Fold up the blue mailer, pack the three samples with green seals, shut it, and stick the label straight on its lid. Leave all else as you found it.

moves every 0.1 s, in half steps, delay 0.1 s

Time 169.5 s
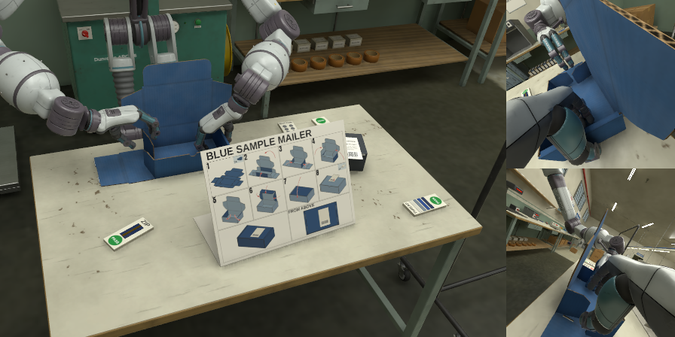C539 R431732565540589524583454533051t521524653i530596655m505593655e309670609 L490748586508599514592487537044t521474653i530410654m506410654e539692691

R460534433488506499500t500504500m500498500e502504500
R470566450i500495500m500496500e518522500
R494582472t500505499i500497500m500499500e533534499
R538562503t500499500i500501500e537532498
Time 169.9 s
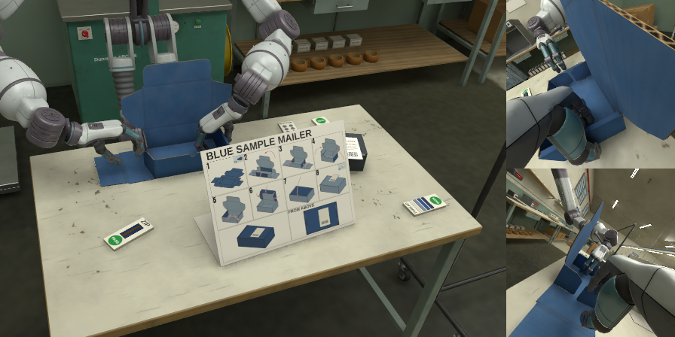C539 R423740552541590517583456533042t521527653i530590654m506590654e309670609 L489748586508599514592487537044t521474653i530410654m506410654e539692691

R577524524t500502500i500499500m500497500e534518493 Lm499481505
R589504533t500503500i500496500m500495500e532510493
R588504528t500504500i500493500m500494500e539512490 Lm499480505
R594504511t500504500i500496500m500496500e557514484
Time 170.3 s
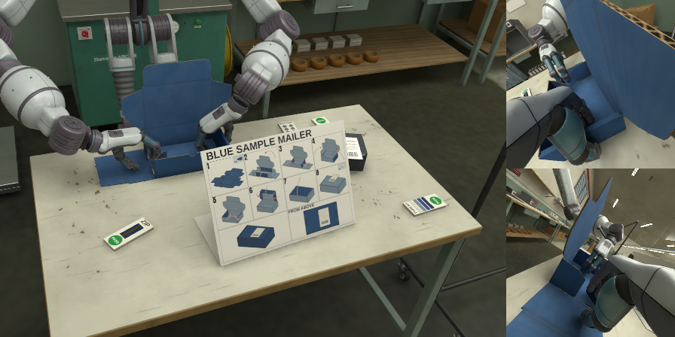C539 R437746557541590517583456533036t522530653i530587654m506586654e317675608 L490748586508599514592487537044t521474653i530410654m506410654e540692691

R589506496t500503500i500496500m500496500e566514480
R555506492t500503500i500496500m500496500 Lm499480504
R514488503t500503499i500498499m500499500
R479442528501502496500t501513497i500492498m500497499
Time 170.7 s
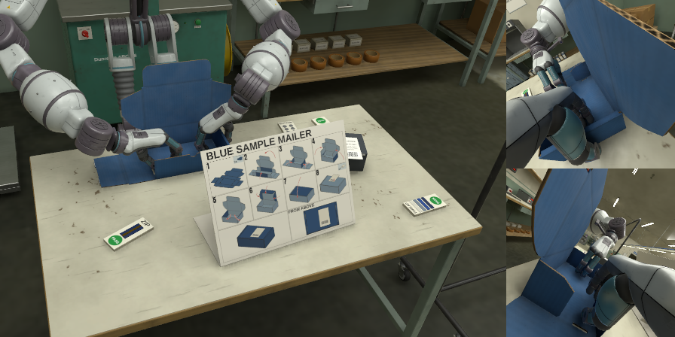C539 R452746558540590517584456533027t522533653i530581654m506580654e329678605 L490748585507599514592488537044t521474653i530410654m506410655e539692691

R457408544501502494500t502522494i500486496m500494498e411462515
R433414526501500494500t502521494m500493498e410458518
R412440492503500495500t499491502i500506502m500503501e426466520
R393474457506500493500t498483505m500506502e442478520
